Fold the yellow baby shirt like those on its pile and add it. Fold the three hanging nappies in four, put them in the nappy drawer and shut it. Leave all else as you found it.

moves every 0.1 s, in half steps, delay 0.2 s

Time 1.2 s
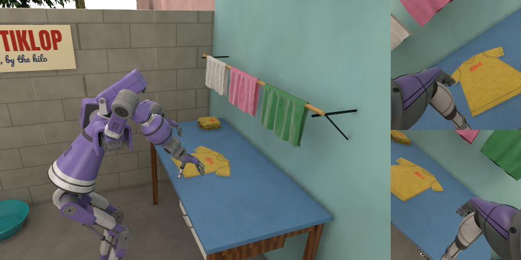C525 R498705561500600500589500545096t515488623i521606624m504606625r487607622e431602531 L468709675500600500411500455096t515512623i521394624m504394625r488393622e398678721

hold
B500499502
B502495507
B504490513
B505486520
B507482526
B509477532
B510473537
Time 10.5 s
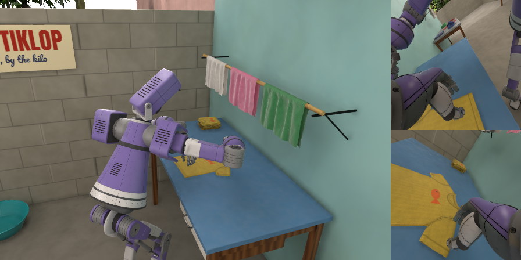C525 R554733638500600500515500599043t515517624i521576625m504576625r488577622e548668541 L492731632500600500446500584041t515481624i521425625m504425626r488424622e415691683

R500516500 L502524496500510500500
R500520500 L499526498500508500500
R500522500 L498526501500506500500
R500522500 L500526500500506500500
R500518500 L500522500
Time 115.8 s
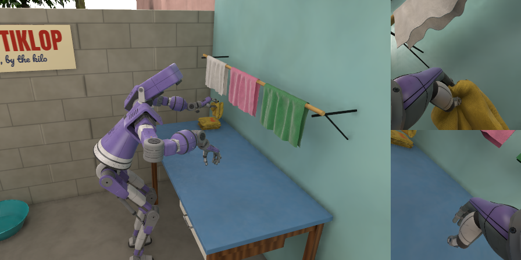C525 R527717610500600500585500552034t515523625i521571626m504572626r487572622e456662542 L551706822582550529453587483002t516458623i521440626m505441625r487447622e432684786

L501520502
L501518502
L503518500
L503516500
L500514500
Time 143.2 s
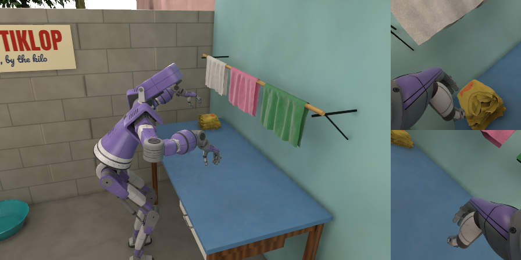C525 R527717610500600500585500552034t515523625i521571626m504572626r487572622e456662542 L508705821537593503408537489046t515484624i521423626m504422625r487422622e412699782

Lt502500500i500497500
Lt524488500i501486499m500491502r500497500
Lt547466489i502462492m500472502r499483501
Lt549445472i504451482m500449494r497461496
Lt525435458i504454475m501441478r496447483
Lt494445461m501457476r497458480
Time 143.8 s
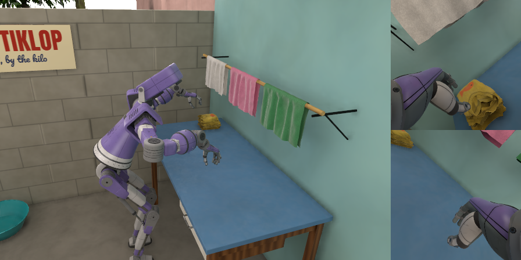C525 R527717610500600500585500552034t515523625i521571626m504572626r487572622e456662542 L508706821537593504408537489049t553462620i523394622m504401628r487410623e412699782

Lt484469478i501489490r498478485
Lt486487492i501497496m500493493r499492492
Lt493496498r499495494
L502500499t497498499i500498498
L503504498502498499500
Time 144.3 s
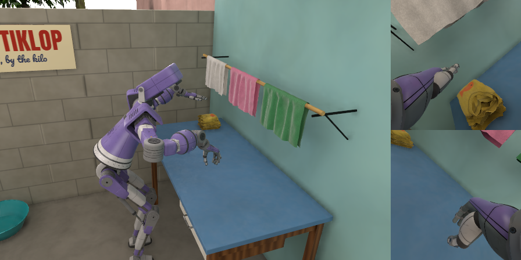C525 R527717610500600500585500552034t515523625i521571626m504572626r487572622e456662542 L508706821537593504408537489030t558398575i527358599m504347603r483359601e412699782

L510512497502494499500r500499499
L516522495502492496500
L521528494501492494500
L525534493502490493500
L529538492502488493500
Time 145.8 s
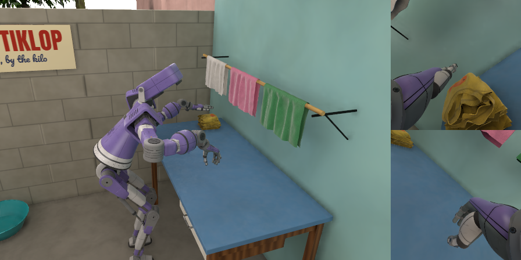C525 R527717610500600500585500552034t515523625i521571626m504572626r487572622e456662542 L525729817544588515416547473029t556396575i526356597m504347602r482355597e426721765

L513528500
L510524500
L507516499
L503510500
hold
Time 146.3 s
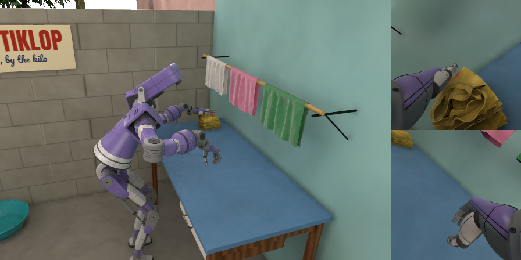C525 R527717610500600500585500552034t515523625i521571626m504572626r487572622e456662542 L529736817544588515416547473029t556396575i526356597m504347602r482355597e428722763

hold
hold
Le493496508
Le478484524
L500500500499500498500e467470536
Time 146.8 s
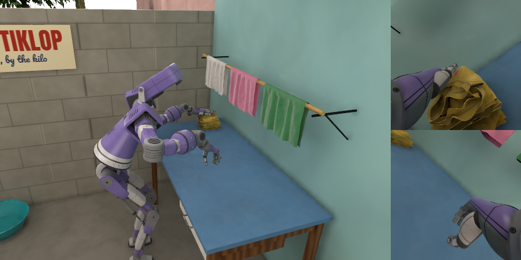C525 R527717610500600500586500552034t515523625i521571626m504572626r487572622e456662542 L529737817544589515416547473029t556396575i526356597m504347602r482355597e428722764

Le467464538
L500500500e469460539
Le477464533
hold
hold
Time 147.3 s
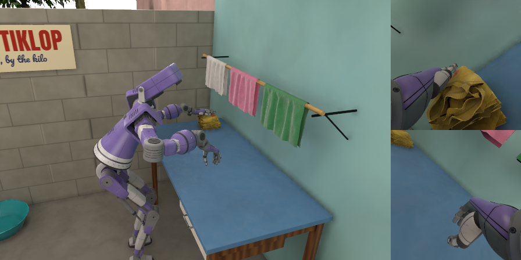C525 R527717610500600500585500552034t515523625i521571626m504572626r487572622e456662542 L529737817544588515416547473029t556396575i526356597m504347602r482355597e420713773

hold
hold
L500502500
L500506500
L500508500e504510492
L500510500e506516488
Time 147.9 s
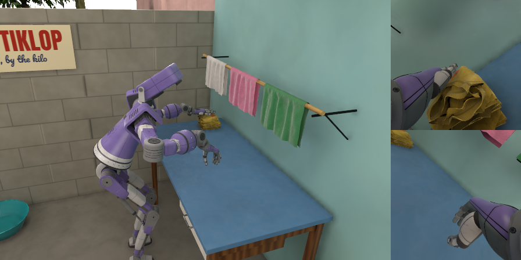C525 R527717610500600500585500552034t515523625i521571626m504572626r487572622e456662542 L529738817545588515416547473029t556396575i526356597m504347602r482355597e420712774

L500510500e507514487
L500512500e507512490
L500510500e507512490
L500510500e507514490
L500510500e509512488
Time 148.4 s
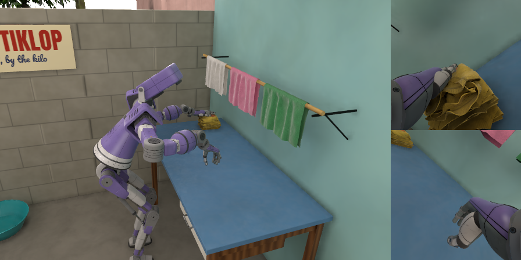C525 R527717610500600500585500552034t515523625i521571626m504572626r487572622e456661542 L529741817545588515416547473029t556396575i526356597m504347602r482355597e422715771

L500510500e509510488
L500510500e509510488
L500510500e509512488
L500510500e509512488
L500510500e509510488
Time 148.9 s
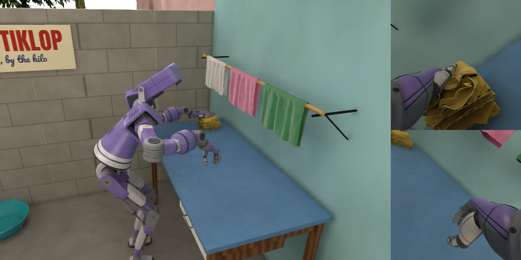C525 R527717610500600500585500552034t515523625i521571626m504572626r487572622e456662542 L529743817545588515416547473029t556396575i526356597m504347602r482355597e424719767

L501510502e509510488
L500512500e509510488
L500512500e507508490
L500512500
L500512500
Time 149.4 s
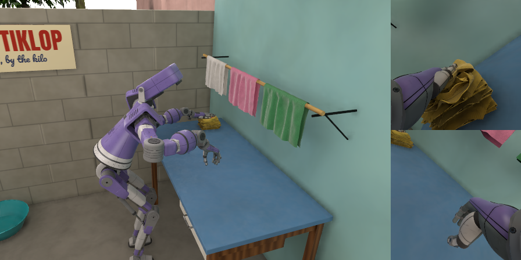C525 R527717610500600500585500552034t515523625i521571626m504572626r487572622e456662542 L529746817545588515416547473030t556396575i526356597m504347602r482355597e426721765

L500510500
L500512500i501501500
L500514500i501501499
L500514500i501500499
L499516498
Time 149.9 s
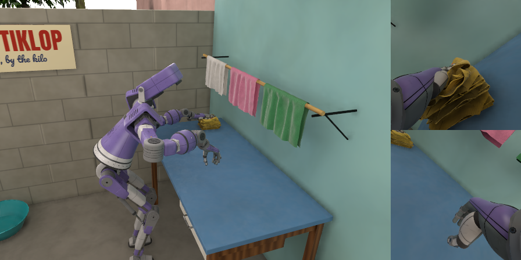C525 R527717610500600500585500552034t515523625i521571626m504572626r487572622e456662542 L529748817545588515416547473029t556396574i527356597m504347602r482355597e426722764

L499516498
L500500500500500500500i500501501
Li500502502
L500504500500500503500
Li500501502
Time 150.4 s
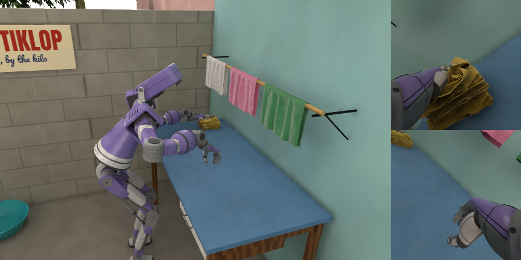C525 R527717610500600500585500552034t515523625i521571626m504572626r487572622e456662542 L529748817546588515417548473029t555396574i527356595m504347602r482355597e426722763

hold
hold
L500504500
L499498498
L499490498
L500480500
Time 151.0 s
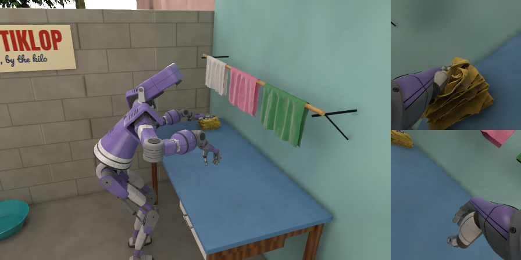C525 R527717610500600500585500552034t515523625i521571626m504572626r487572622e456662542 L529748817545588515416548472029t555396574i527357597m504347602r482355597e426722763

L501470502
L500462500
L500462500i500500499
L500468500500502503500
L502476499i500499499e508498501
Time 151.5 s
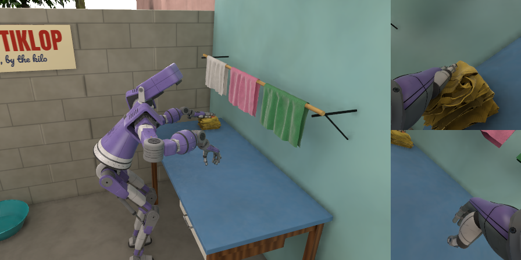C525 R527717610500600500585500552034t515523625i521571626m504572626r487572622e456662542 L529743817545588515416547472029t555396575i527357598m504347602r482355597e426721764

L504484489500500500500e511508489
L508488478e513514480
L511490469e516520472
L515494461e523526464
L513496465e522522466
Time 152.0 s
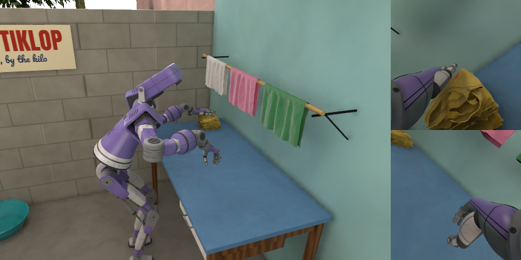C525 R527717610500600500585500552034t515523625i521571626m504572626r487572622e456661542 L530736815544589514416546473029t555396575i527356596m504347602r482355597e428722763

L509496473e516514472
L505498486
hold
hold
hold
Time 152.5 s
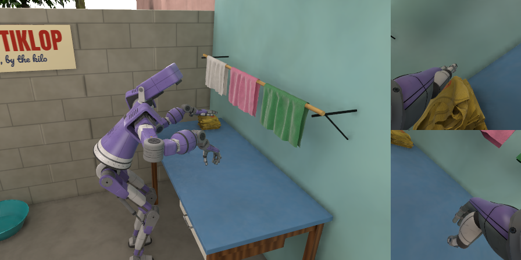C525 R527717610500600500585500552034t515523625i521571626m504572626r487572622e456661542 L533735807544589514416546473029t555396575i527356597m504347602r482355597e432727756

Le515506486
Le541516461
Le560516444
Le569508439
Le572498439
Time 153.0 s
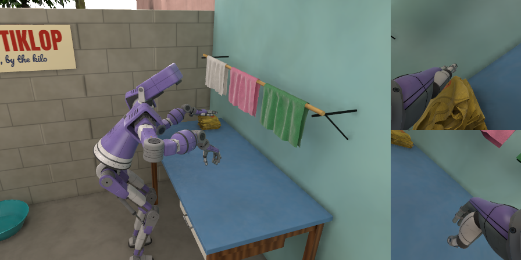C525 R527717610500600500585500552034t515523625i521571626m504572626r487572622e456662542 L533735807544589514416547473029t555396575i527356597m504347602r482355597e440729749

Le576488441
Le574478448
Le572470452
Le571464458
Le567458463
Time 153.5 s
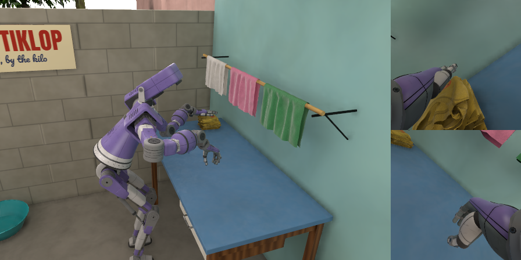C525 R527717610500600500585500552034t515523625i521571626m504572626r487572622e456662542 L533735807545588514416547473029t555396575i527356597m504347602r482355597e455727736

Le546468477
hold
L500500500
hold
L500500500
